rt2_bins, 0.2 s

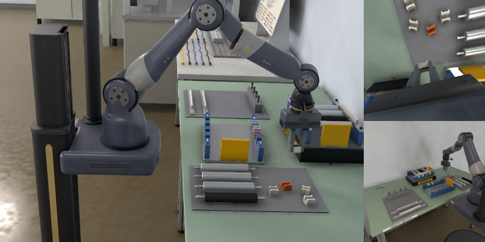R 591 -122 100, 0 0 -100, -99 -11 0, 22. Base. Camera 181 -1448 756, 4 92 -40, 100 -3 4

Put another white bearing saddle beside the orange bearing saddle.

0 111 159 131 128 128 119 254 128 128 128
